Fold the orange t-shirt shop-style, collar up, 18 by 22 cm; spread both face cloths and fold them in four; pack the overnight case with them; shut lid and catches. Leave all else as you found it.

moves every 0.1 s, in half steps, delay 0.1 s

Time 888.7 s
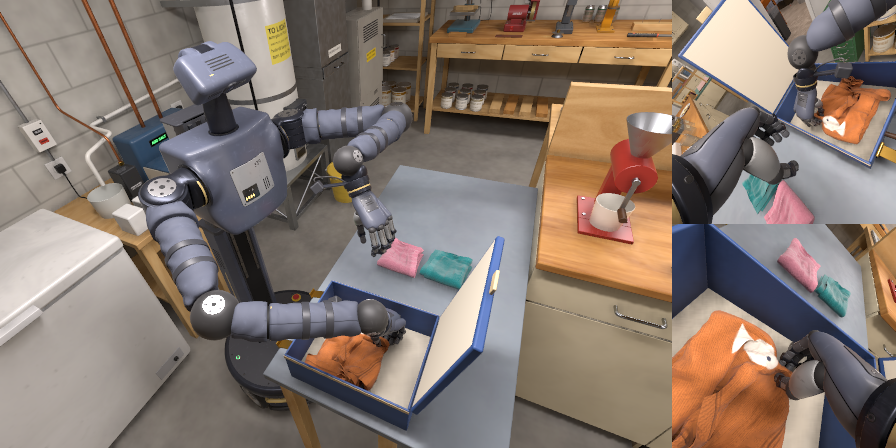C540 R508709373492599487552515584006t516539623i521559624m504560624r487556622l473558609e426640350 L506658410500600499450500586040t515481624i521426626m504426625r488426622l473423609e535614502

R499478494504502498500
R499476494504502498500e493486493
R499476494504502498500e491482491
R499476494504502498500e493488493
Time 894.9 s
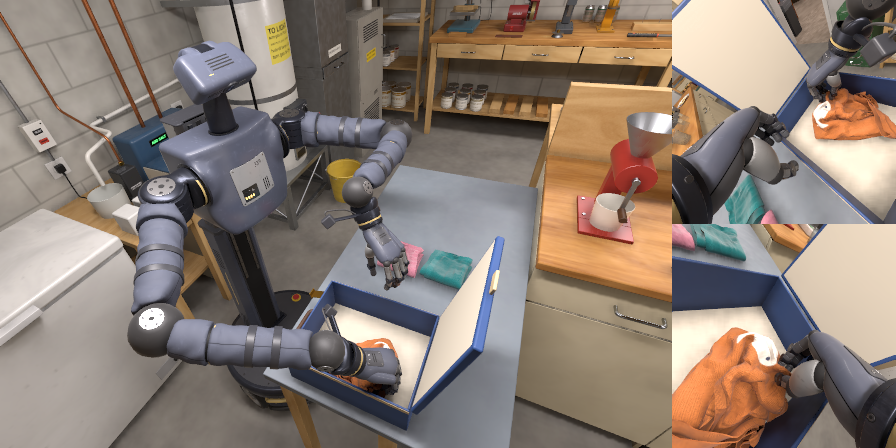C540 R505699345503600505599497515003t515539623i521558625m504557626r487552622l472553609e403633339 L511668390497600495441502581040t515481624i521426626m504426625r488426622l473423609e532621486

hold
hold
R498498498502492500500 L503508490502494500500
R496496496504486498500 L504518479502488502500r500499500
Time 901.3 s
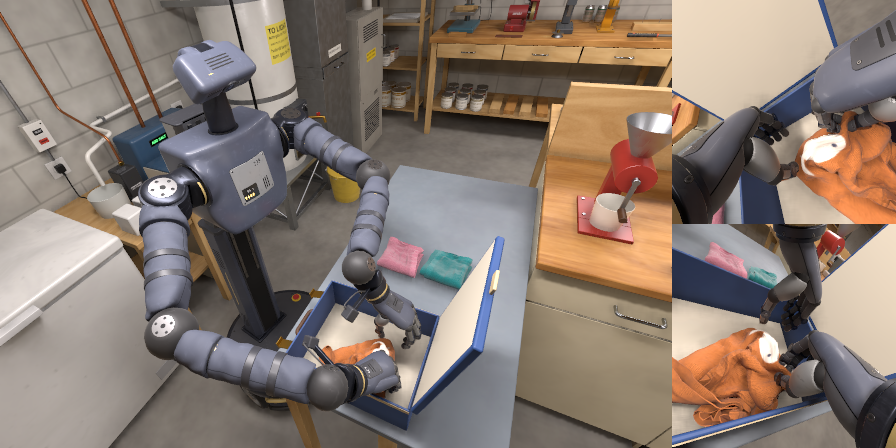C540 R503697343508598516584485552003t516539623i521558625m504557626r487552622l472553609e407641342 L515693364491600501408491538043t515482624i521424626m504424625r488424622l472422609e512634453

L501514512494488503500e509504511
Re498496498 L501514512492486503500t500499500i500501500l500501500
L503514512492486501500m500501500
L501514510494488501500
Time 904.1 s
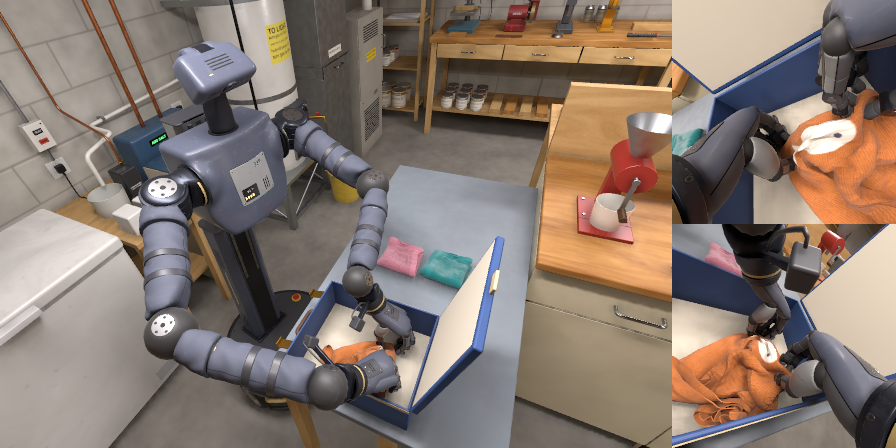C540 R503697343508598516584485552003t516539623i521558625m504557626r487552622l472553609e407640341 L514710368488599492403490524026t516472624i521433625m504429625r488434622l472432609e512644456

L500504502t500493498i500504499m500503499
L500504502502500502500t500494499
L498504502
Lt500495499m500501500r500501500l501501500
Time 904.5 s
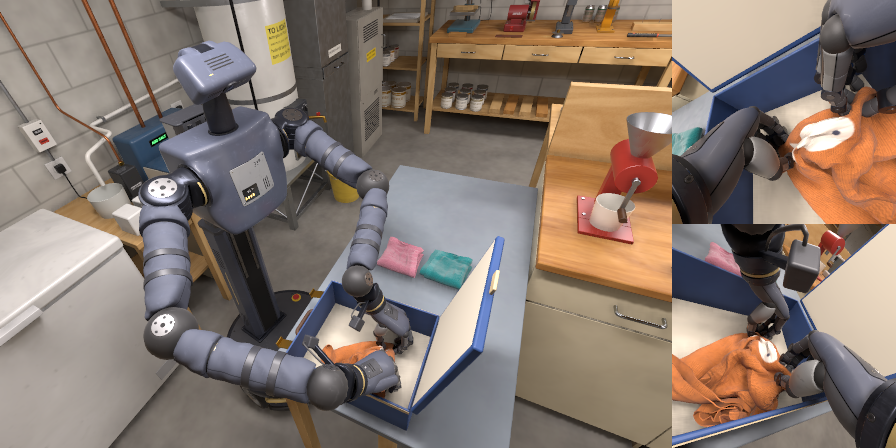C540 R503697343508598516584485552003t516539623i521558625m504557626r487552622l472553609e407640341 L514710368486599492404488524017t516467622i521437624m504433624r488436622l472434609e512644456

L498504502t500495499i499502500m500502500r500502500l500502500
L498504502500500502500
Ll500502500
L498504500500500502500t500496499i500503499m500501500r500501500
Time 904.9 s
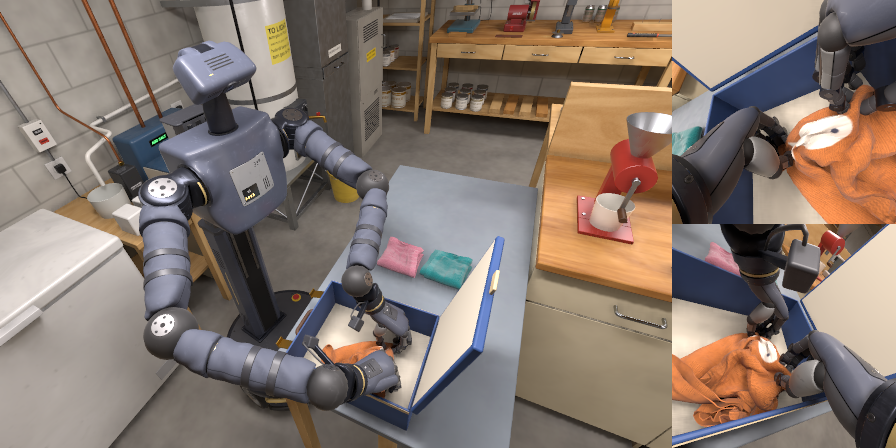C540 R503697343508598516584485552003t516539623i521558625m504557626r487552622l472553609e407640341 L513710368485599493404487524013t516465622i520438624m504435624r488438622l472436609e512644456

L498504500502500502500m500501500r500501500
L498504502502500504500t500496499l500501500
L498502502m500501500r500501500
hold
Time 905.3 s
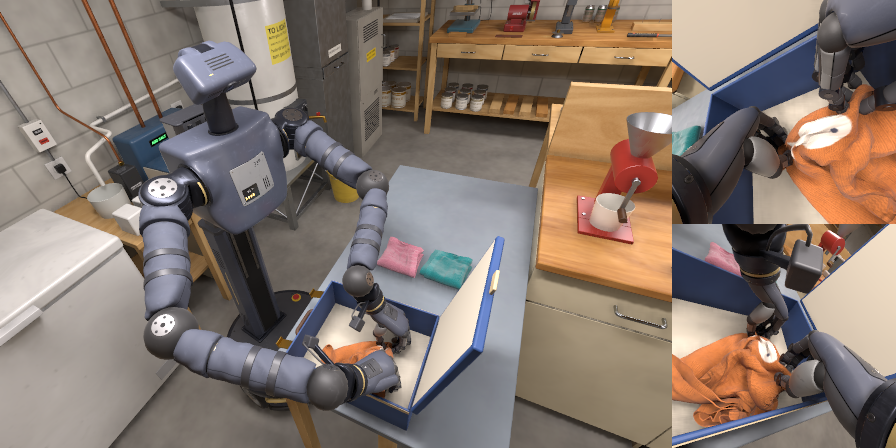C540 R503697343508598516584485552003t516539623i521558625m504557626r487552622l472553609e407640341 L513710368483598493404485524012t516464622i521439624m504435624r488439622l472437609e512644456

Li500503500m500501500
hold
Lt500497500m500501500l500501500
Lt500496499i500503499r500501500
Lm500502500
Lt500496499i500504499r500502500l500501500
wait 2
Lt500496499m500501500l500501500
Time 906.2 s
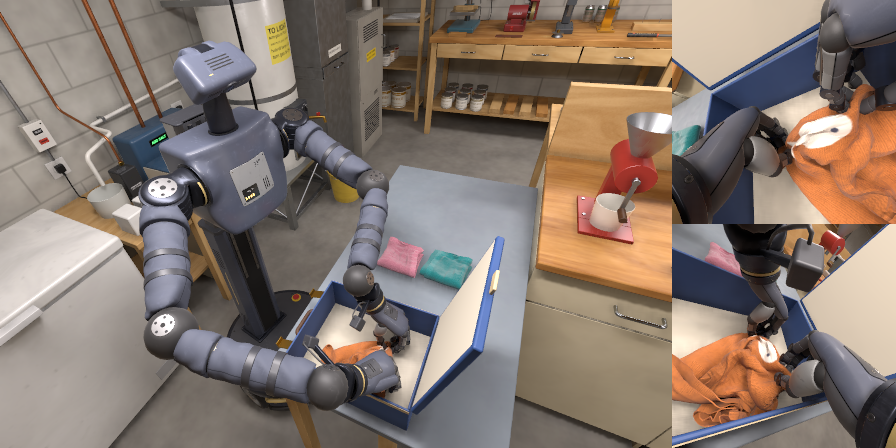C540 R503697343508598516584485552003t516539623i521558625m504557626r487552622l472553609e407640341 L513710369483598493404485524008t516462622i521440624m504437624r488441622l472439609e512644456

Li500504499
Lm500502500
Lt500496499r500501500
hold
Ll500501500
Lt500495499
hold
Li500504499
L498498500m500502499r500501500l501501500
L498492502i499505499
R502498500498504502500 L496484504498506496500
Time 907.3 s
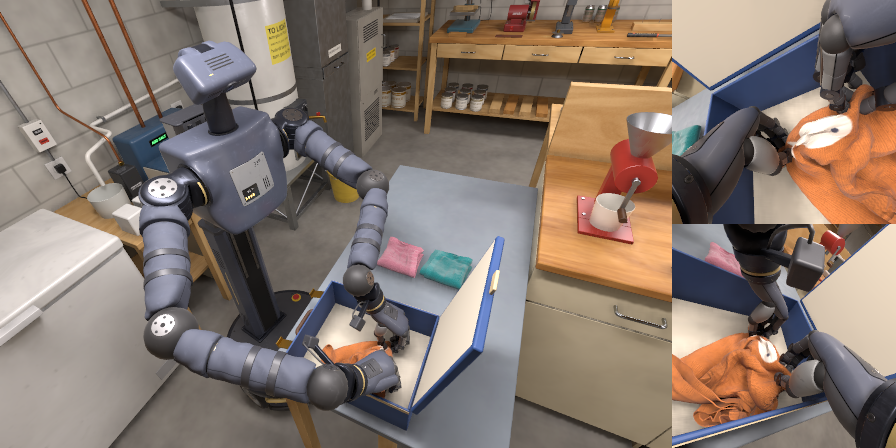C540 R503697343508598516584485552003t516539623i521558625m504557626r487552622l472553609e407640341 L512709369483598493404485524006t516460622i521441624m504438625r488443622l472441609e512644456

R502494502498508504500 L494478505497510492500t500496499e515482508
R502492504498510504500 L493476507497512492500r499501500
R502494504498510504500 L493474507497514492500m500501500l500501500
R502492502498510504500 L493474507497514492500i500504499m500502500r500501500
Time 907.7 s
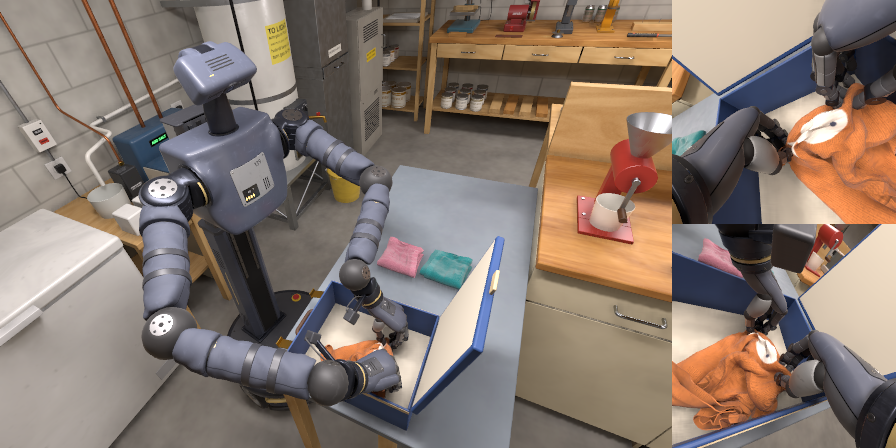C540 R504696343506599514587488548003t516539623i521558625m504557626r487552622l472553609e406639341 L511705370487599493406490531003t516459622i520442624m504440624r487444622l473442609e516640459

R504492502498510504500 L493474507497512492500
R504492502498510504500 L491474507497512492500t500496499r500501500
R502494504496510504500 L491474509497514492500i500504499l500501500
R502492502496510504500 L493474509499514492500
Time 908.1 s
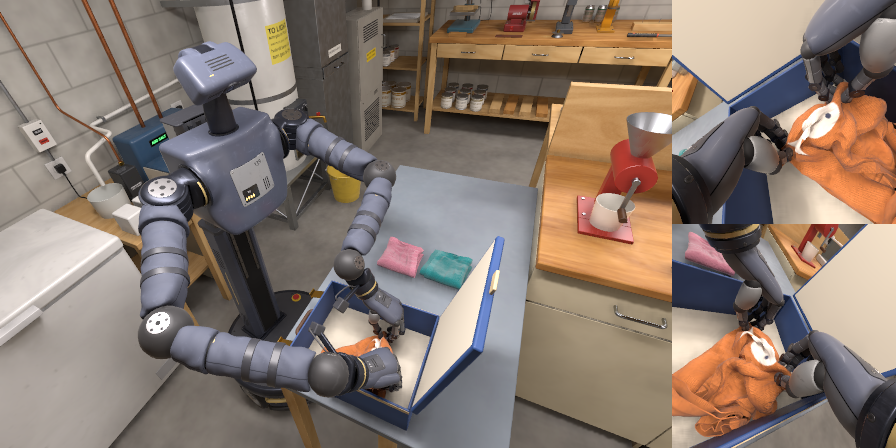C540 R504695343504599513590491542003t516539623i521558625m504557626r487552622l472553609e406637340 L510700371492599491408496539003t516459622i520443625m504441624r488444622l473443609e518638461

R502492502498510504500 L493474507497512492500t500495499i500505499m500502500r500501500
R502490502498510504500 L493474507497512490500l500501500
R500488502498510504500 L495476509497512492500
R494484505498510502500e491478493 L495476507500512496500t501494498i500506498m500503499r500502500l500502500e511478509
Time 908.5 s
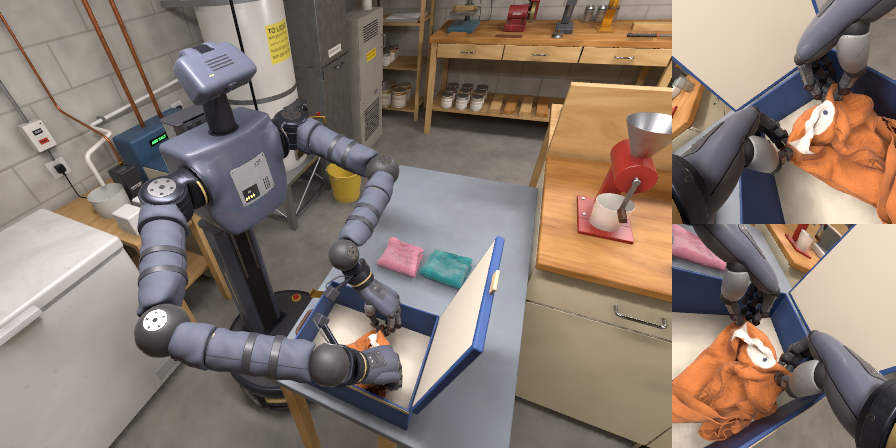C540 R505693343502599511593494535003t515539623i521558625m504557626r487552622l472553609e405635339 L509694372497599490412502548002t516459623i521443625m504441625r487446622l473444609e520635463

R491482507498512502500 L497474506502514498500
R489476509498512500500 L499474506502514500500t500493498
R485476508498512500500 L499474506502514500500
R485474508498512500500 L499474506502514500500
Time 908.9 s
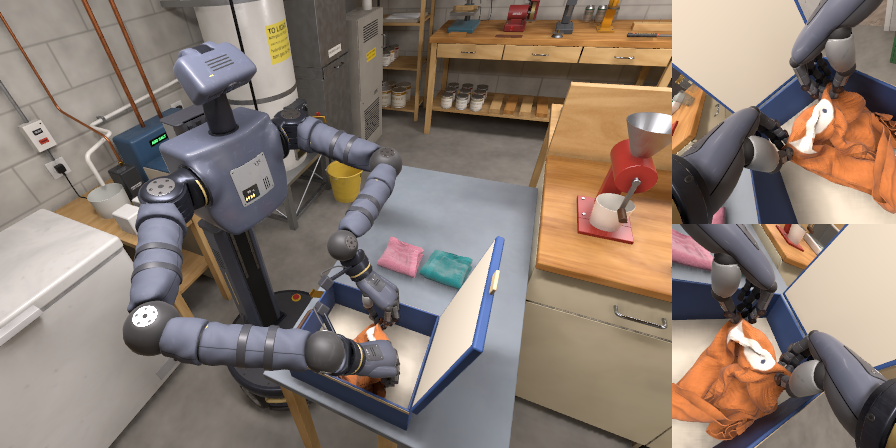C540 R503689345501600509596496527003t515539623i521558625m504557625r487552622l472553609e402630338 L508689374499600491417504556001t516459623i521443625m504442624r487447622l473445609e523631466

R485476508498512500500 L501474506502512500500i500507498
R487474510498512500500 L499474506502512500500
R487474510498512500500 L499474506502514500500
R487474510498512500500 L499476506502514500500i499507498m500503500r500501500l500501500
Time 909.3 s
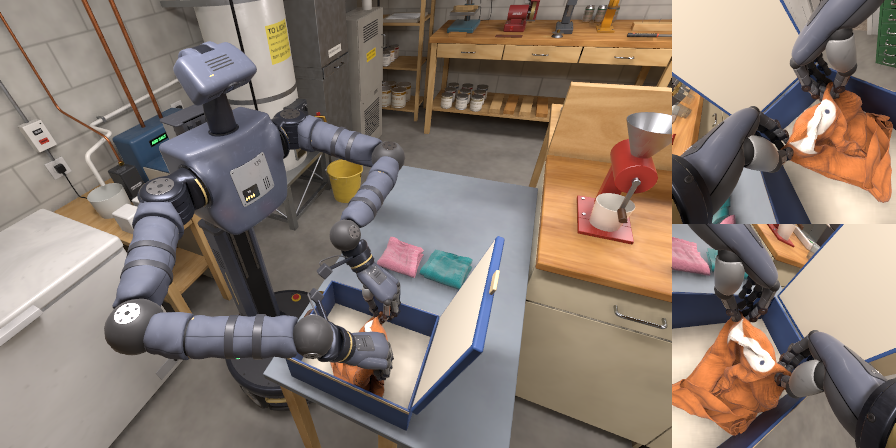C540 R500684346502600508598497518003t515539623i521558625m504557625r487552622l472553609e397626336 L508684375498600492423503564001t516459623i522443625m504442624r487447622l473446609e524628468

R485476508498512502500 L499474506502514500500
R485476508498512502500 L499474506502514500500t500492497
R485474508498512500500 L501476508502512500500i499508498r500501500l500501500e507478511
R487474510498510500500 L499476508502512500500
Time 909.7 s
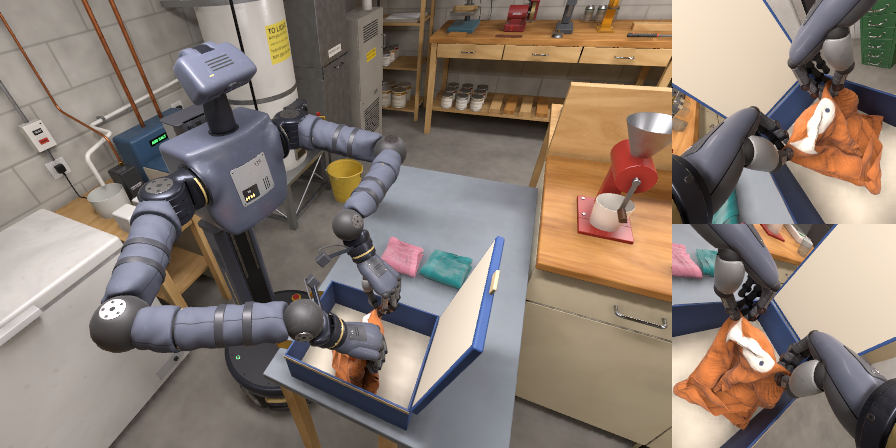C540 R497679348502600506600498509003t515539623i521558625m504557625r487552622l472553609e393622336 L507678377498600494431503572001t516459623i521443626m504443625r487448622l472446609e526625471

R487476508498510500500 L499476506500512500500m500503499
R491486505 L500486504500508500500t500490497r500501500
Ll500501500
hold
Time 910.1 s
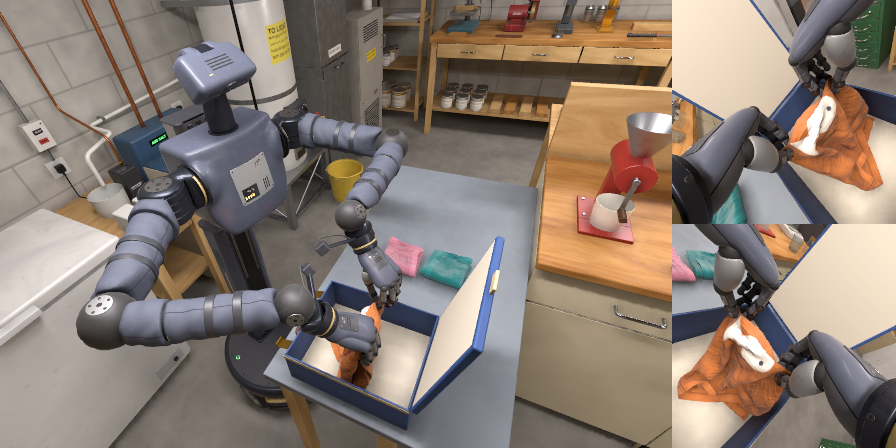C540 R494674349503600504600497503003t515539623i521558625m504557625r487552622l472553609e390620335 L507674378498600495437502577000t516460624i521444626m504444625r487449622l472447609e528622473

Li500508497r500501500
Lm500503499
R500500502500502500500
hold
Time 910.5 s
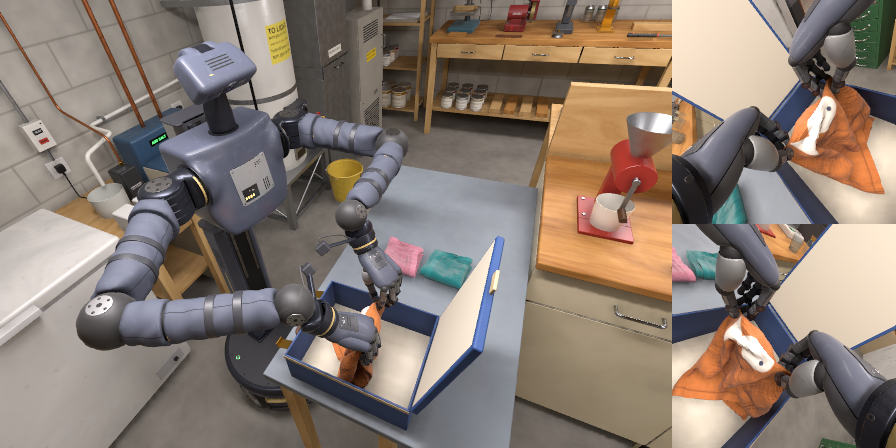C540 R494674349502600505600497503003t515539623i521558625m504557625r487552622l472553609e390620335 L508674378498600495436502577000t516459624i521444626m504444625r487450622l472448609e528622473

R500500500
hold
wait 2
R494490503 L494490505
R489480505500504500500 L491482507
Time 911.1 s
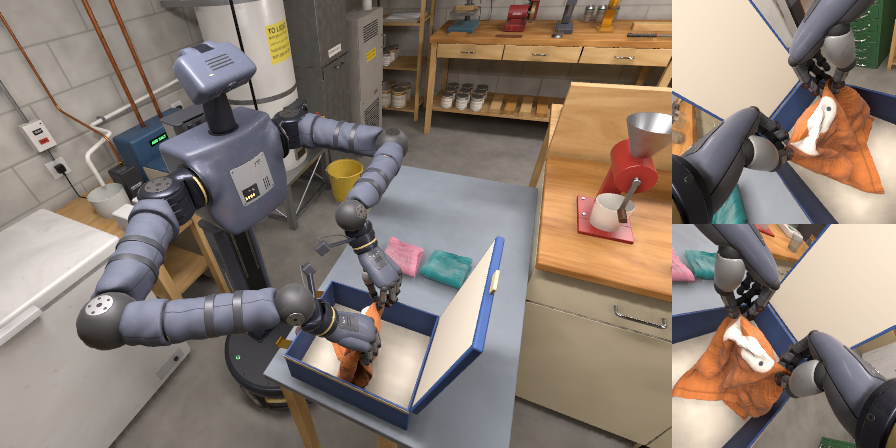C540 R494674349502600505600497502003t515539623i521558625m504557625r487552622l472553609e390620335 L507674378498600495436502577000t516459624i521444626m504444625r487450622l472448609e528622473

R485476508 L491476509502500498500
R485478508498504502500 L491476509
R487478508498506502500 L489478509
R489478505500506500500e488482499 L491480509e502494502
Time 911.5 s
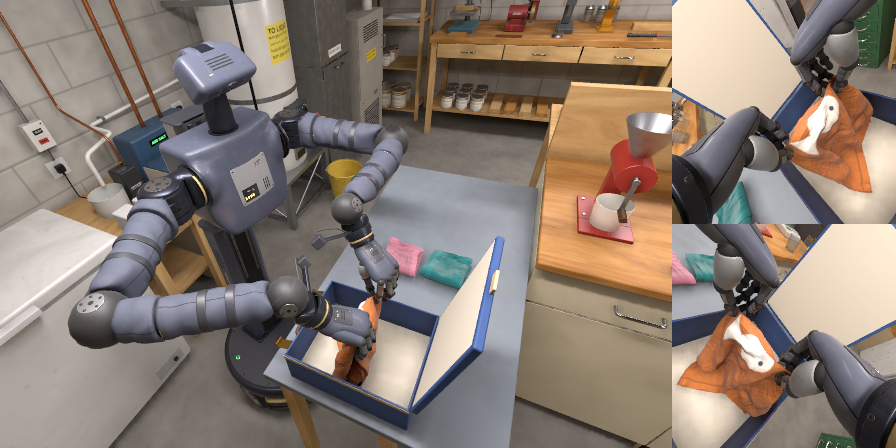C540 R492670351502600504600498500003t515539623i521558625m504557625r487552622l472553609e388618335 L506669379499600496436502577000t516459624i521444626m504444625r487450622l472448609e528619473

R487478506500504500500e492484501 L493478509e500484502
R487478508500504500500 L491478509
R485478508500504500500 L489478509502500500500
R487478506500506500500 L489478509
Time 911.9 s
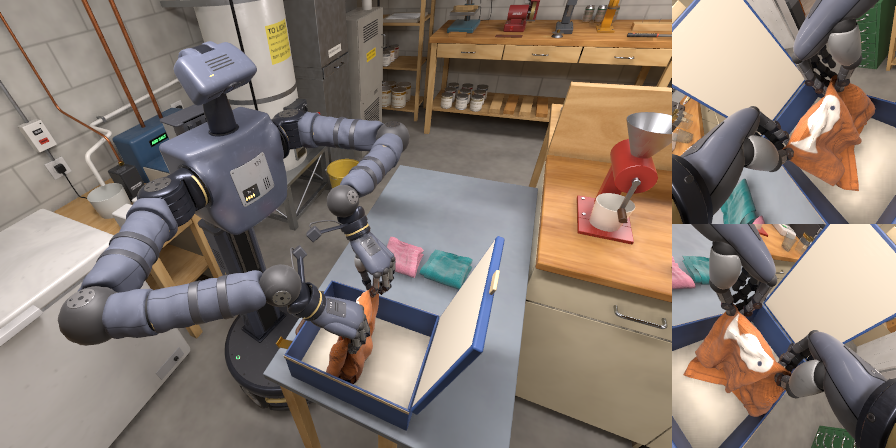C540 R489665352502600504600498495003t515539623i521558625m504557625r487552622l472553609e384615335 L503665382498600496437502577000t516459624i521444626m504444625r487450622l472448609e528616474

R487480506498506502500 L491478507
R489478505 L493480509
R491478507500502500500 L493480509
R491480505500502500500 L493480507
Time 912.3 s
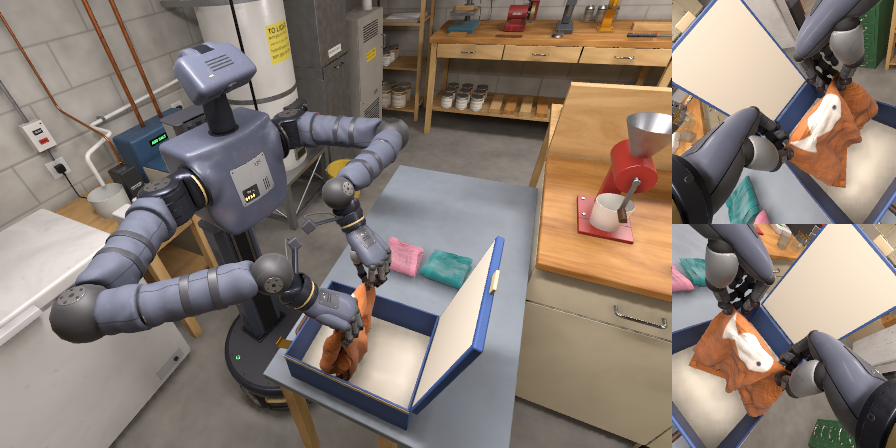C540 R486661353502600503600499492003t515539623i521558625m504557625r487552622l472553609e383613335 L502661383499600497436502577000t516459624i521444626m504444625r487450622l472448609e528614474

R490480503 L493480505500498500500
R492480503500502500500 L495480507
R492480503 L495480507
R492480503 L495480507500498500500
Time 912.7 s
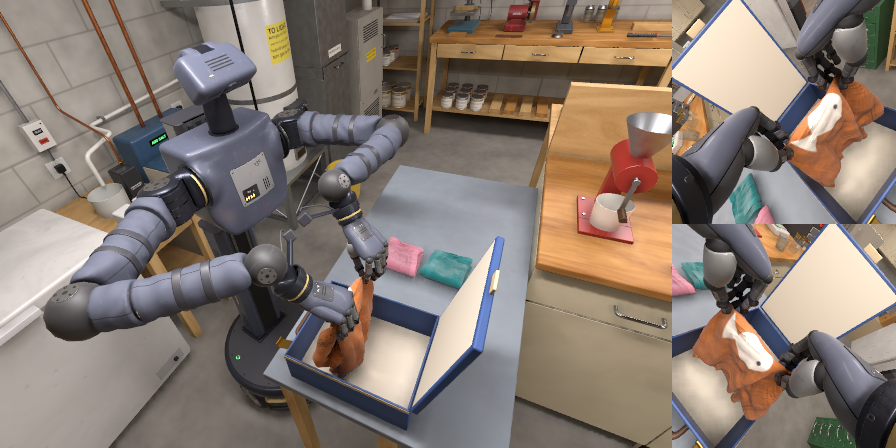C540 R484656354502600503600498491003t515539623i521558625m504557625r487552622l472553609e381612335 L500656384499600497436502577000t516459624i521444626m504444625r487450622l472448609e528612474

R492480503500502500500 L495480507
R494480505 L493480505
R493480505 L495480507
R492480503500502502500 L495480507500498500500e498482500
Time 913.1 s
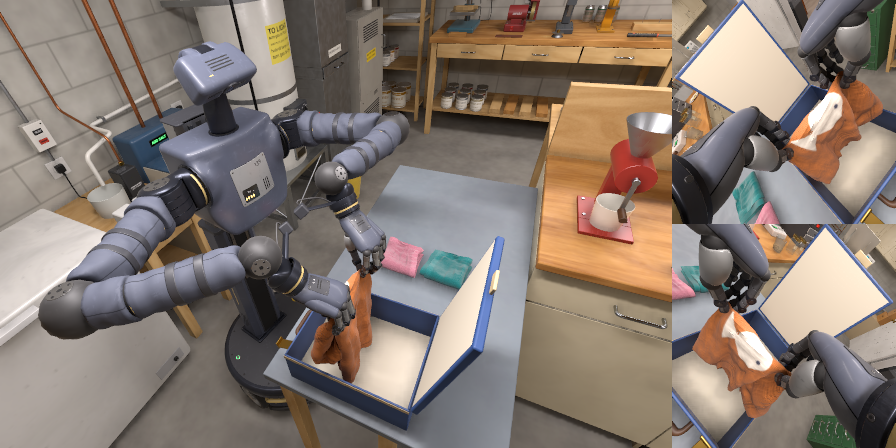C540 R483652354502600503599498490003t515539623i521558625m504557625r487552622l472553609e380611336 L499652385499600497435502576000t516459624i521444626m504444625r487450622l472448609e528610474

R492480503 L495480507
R494482503500502500500 L493482507
R496490500 L496490504
R498496500
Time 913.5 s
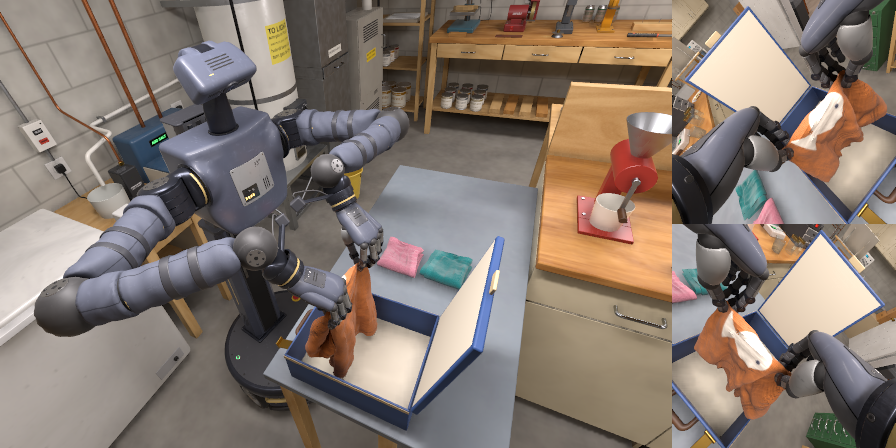C540 R481648355502600503599499489003t515539623i521558625m504557625r487552622l472553609e379609336 L498648387499600496434502575000t516459624i521444626m504444625r487450622l472448609e528606475

hold
Li499509497
hold
hold
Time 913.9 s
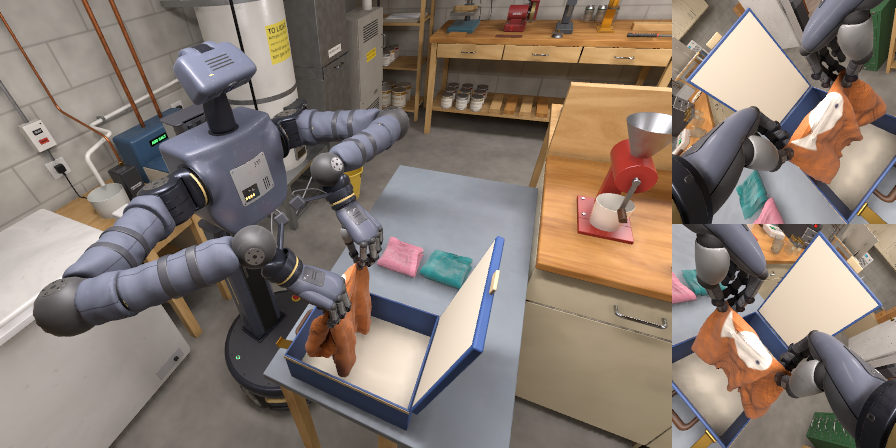C540 R481648355502600503599499488003t515539623i521558625m504557625r487552622l472553609e379609336 L498648387499600497434502575000t516459624i521444626m504444625r487450622l472448609e528606475

Ll500501500
hold
hold
hold
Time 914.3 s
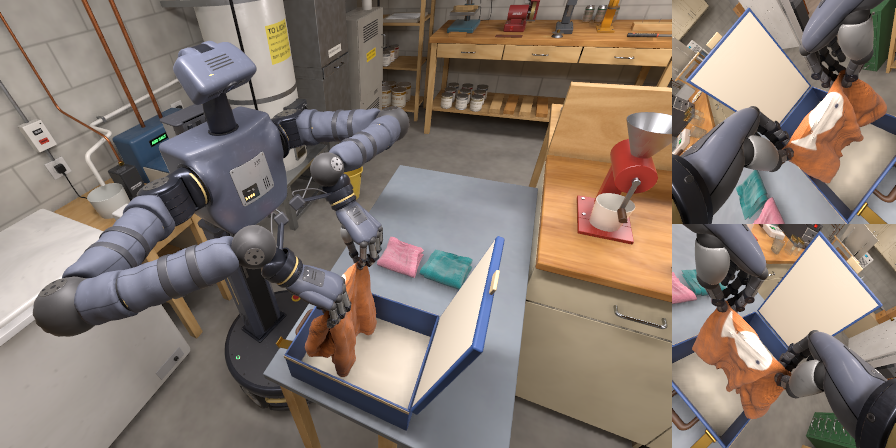C540 R481648355502600503599499488003t515539623i521558625m504557625r487552622l472553609e379609336 L498648387499600497434502575000t516459624i521444626m504445625r487450622l472449609e528606475

hold
hold
hold
hold
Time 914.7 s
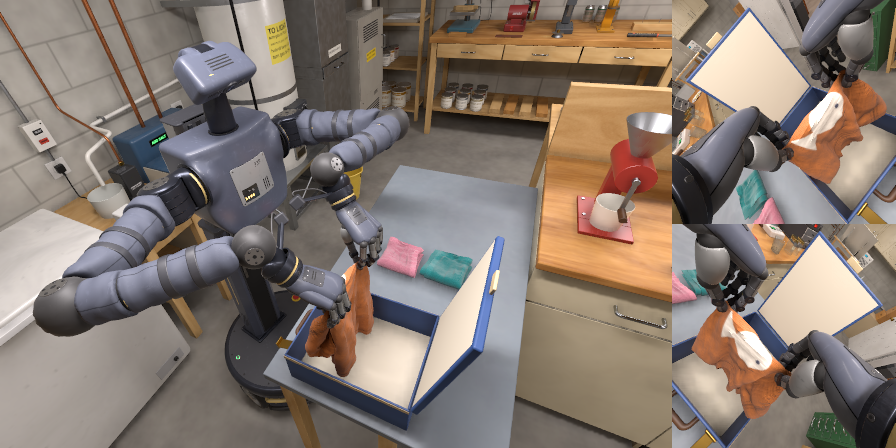C540 R481648355502600503599499488003t515539623i521558625m504557625r487552622l472553609e379609336 L498648387499600497434502575000t516459624i521444626m504445625r487450622l472449609e528606475

hold
hold
hold
hold
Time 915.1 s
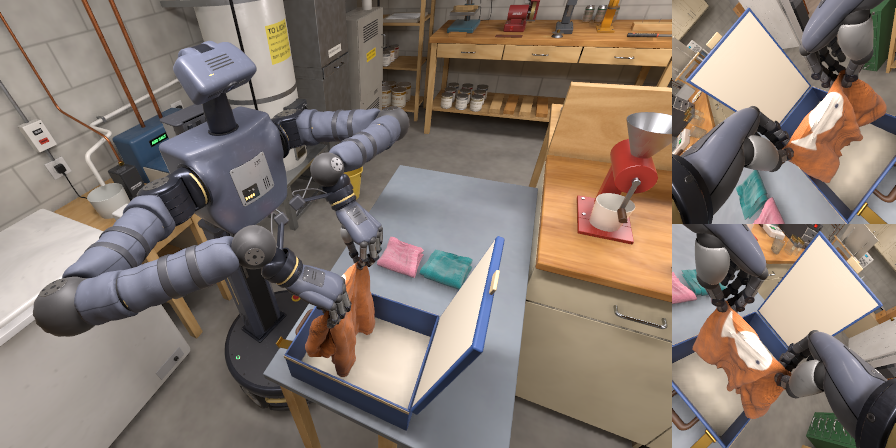C540 R481648355502600503599499488003t515539623i521558625m504557625r487552622l472553609e379609336 L498648387499600497434502575000t516459624i521444626m504445625r487450622l472449609e528606475

hold
hold
R493498505 L491498505
R483498510 L483498510
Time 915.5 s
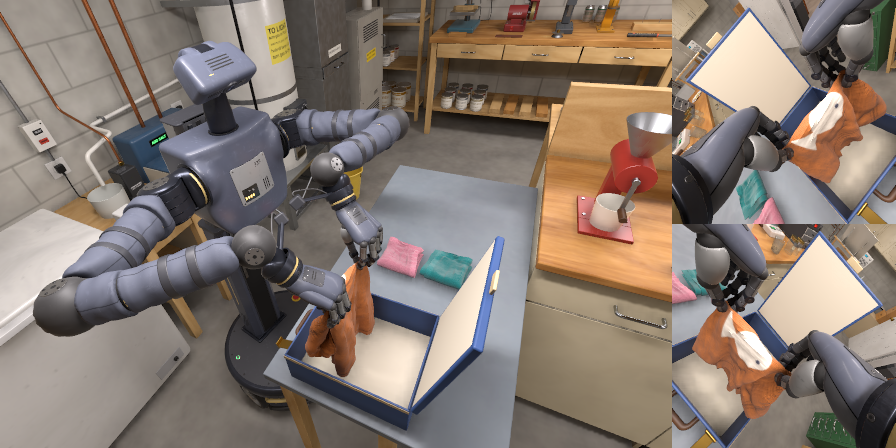C540 R481648355502600503599499488003t515539623i521558625m504557625r487552622l472553609e379609336 L498648387499600497434502575000t516459624i521444626m504445625r487450622l472449609e528606475

R477496511 L479496512
R477496511500498500500 L477496513
R479498510 L477498513
R481498510 L481500510
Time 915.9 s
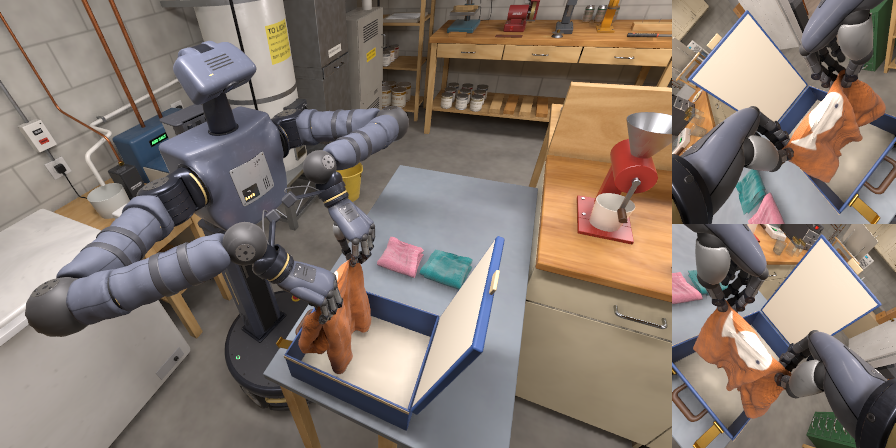C540 R476647358502600503599498489003t515539623i521558625m504557625r487552622l472553609e375610336 L493647389499600496434502575000t516459624i521444626m504445625r487450622l472449609e527606474

R481498512 L481498510
R479498512 L479498512
R477498511 L479498512
R479498510 L479498512502502500500
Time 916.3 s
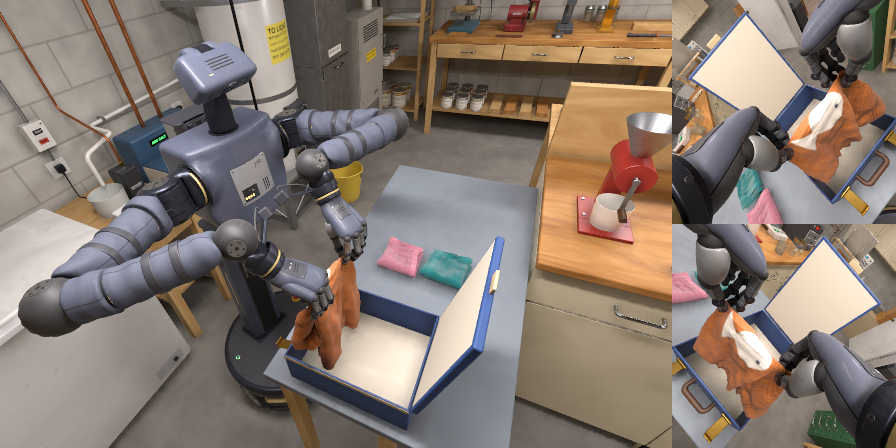C540 R472647360502600503599499489003t515539623i521558625m504557625r487552622l472553609e372610337 L489647392499600496434502576000t516459624i521444626m504445625r487450622l472449609e527605473

R479498510 L479496512
R479498512500498500500 L479498512
R481498510 L481500510e498494496
R483500510e484494504 L481500510e498492498
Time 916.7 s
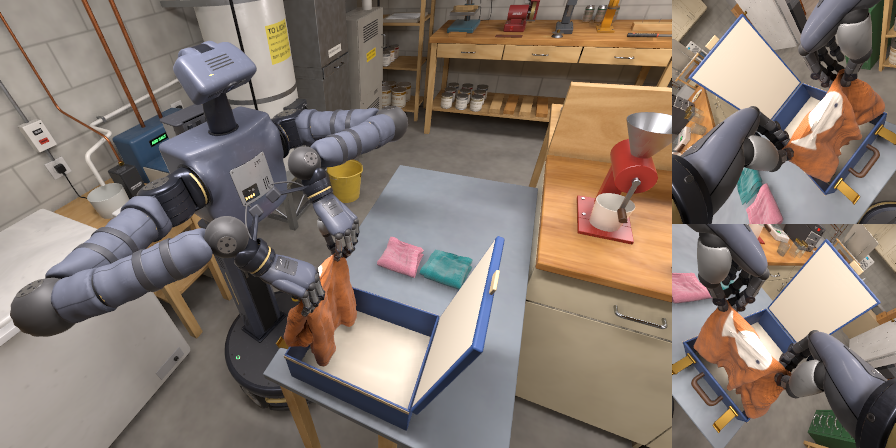C540 R468647362502600503599498490003t515539623i521558625m504557625r487552622l472553609e368610337 L484647394499600497435501576000t516459624i521444626m504445625r487450622l472449609e526605472

R485504508 L485502510e498498496
R487506508 L487506508e500498498
R489508505 L489508505e500502496
R489510505 L491510505e500506496
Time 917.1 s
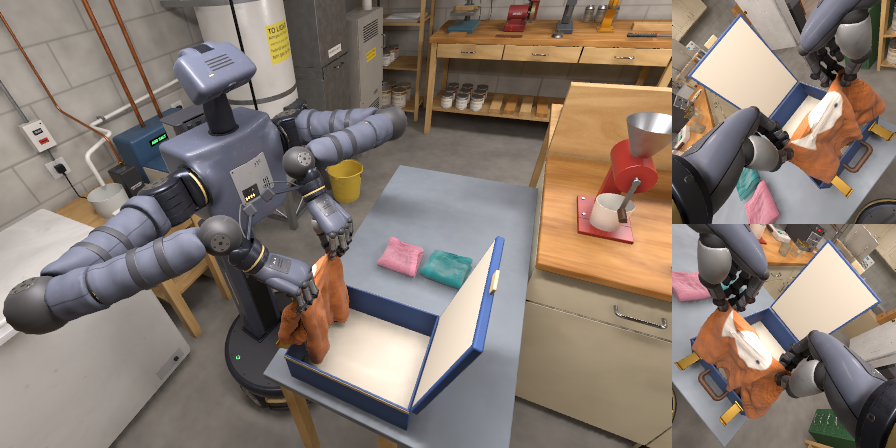C540 R464648364502600503599498490003t515539623i521558625m504557625r487552622l472553609e364610338 L481648396499600497435501576000t516459624i521444626m504445625r487450622l472449609e525604471

R491510505 L493510505e502504500
R496510502 L496510504
R504510498 L502510500
R509512495 L510512497
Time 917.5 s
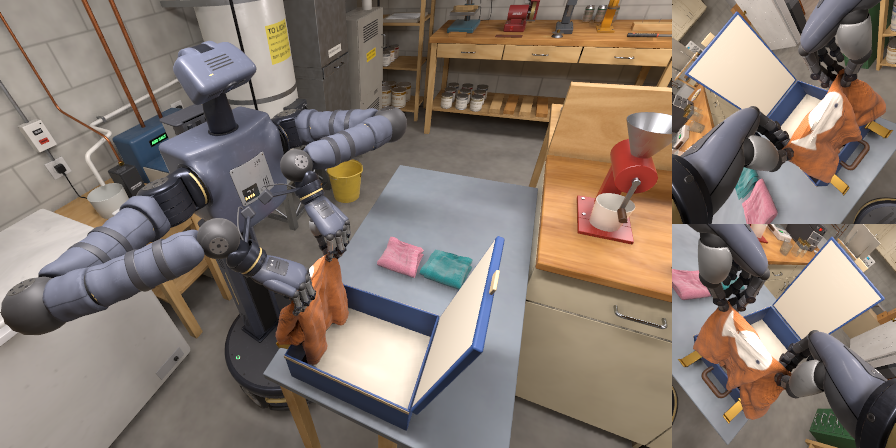C540 R463650365502600503599499490003t515539623i521558625m504557625r487552622l472553609e363611338 L480650396499600497435501576000t516459624i521444626m504445625r487450622l472449609e525604471

R513512492 L515512492
R517510492 L517512492
R519510492 L519510492
R517510490 L519510492
